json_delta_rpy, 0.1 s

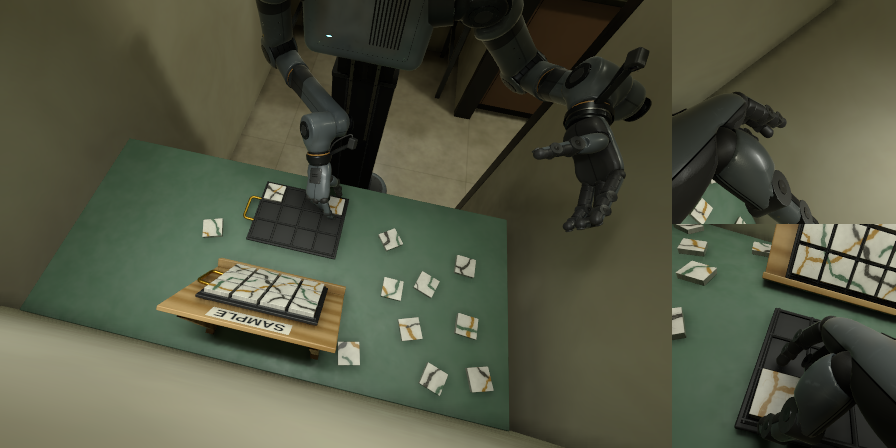R 371 6 35, -3 38 -92, 99 -14 -9, 38, tips 17 9 124, 27 83 125, 6 44 68, -13 41 60. L 478 361 447, 73 -68 -2, -66 -71 24, 96, tips 17 13 122, 29 -106 123, 6 -107 125, -18 -107 121. Base. Camera 797 70 825, -42 -5 -91, -23 97 5

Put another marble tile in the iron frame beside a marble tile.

{"right": {"grip": 0.42, "middle": {"middle_x": 0.0, "middle_y": -0.4, "middle_z": 2.9}, "ring": {"ring_x": 0.2, "ring_y": -0.5, "ring_z": 1.6}}}
